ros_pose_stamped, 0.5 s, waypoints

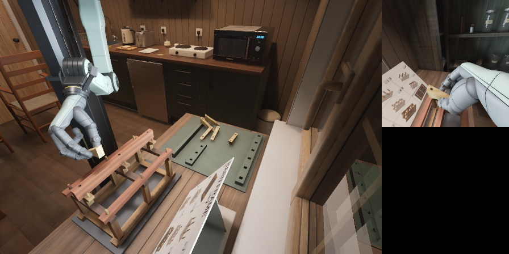R 240 -582 253, 53 -32 -79, -54 -84 -2, 12, tips 19 38 149, 31 68 150, 8 70 150, -14 46 71. Base. Camera 533 -960 594, -1 82 -57, 100 1 -2
pose: {position: {x: 0.2399, y: -0.5824, z: 0.2526}, orientation: {x: 0.906, y: -0.268, z: 0.316, w: 0.083}}
gripper: {position: 0.0123}
thumb: {thumb_x: 0.0192, thumb_y: 0.0378, thumb_z: 0.1488}
index: {index_x: 0.0312, index_y: 0.0681, index_z: 0.1504}
middle: {middle_x: 0.0083, middle_y: 0.0702, middle_z: 0.1496}
ring: {ring_x: -0.0136, ring_y: 0.0456, ring_z: 0.0709}
base: {forward: 0.0000, left: 0.0000, turn_left: 0.000}

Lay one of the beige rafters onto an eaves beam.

pose: {position: {x: 0.1699, y: -0.6238, z: 0.1950}, orientation: {x: 0.896, y: -0.271, z: 0.339, w: 0.094}}
gripper: {position: 0.0005}
thumb: {thumb_x: 0.0221, thumb_y: 0.0613, thumb_z: 0.1411}
index: {index_x: 0.0289, index_y: 0.0557, index_z: 0.1452}
middle: {middle_x: 0.0074, middle_y: 0.0598, middle_z: 0.1446}
ring: {ring_x: -0.0136, ring_y: 0.0456, ring_z: 0.0710}
base: {forward: -0.0001, left: 0.0000, turn_left: 0.000}
